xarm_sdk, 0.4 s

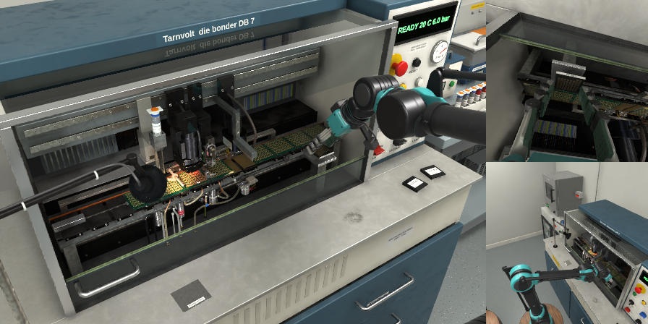R 791 -94 160, 57 0 -82, -1 100 0, 50. Camera 54 613 802, 69 -44 -57, -54 -84 -1
arm.set_servo_cartesian([790.6, -94.4, 160.2, -180.0, 35.1, -179.6])
arm.set_gripper_position(366)

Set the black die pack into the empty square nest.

arm.set_servo_cartesian([798.1, -98.9, 148.1, -180.0, 35.1, -179.6])
arm.set_gripper_position(348)
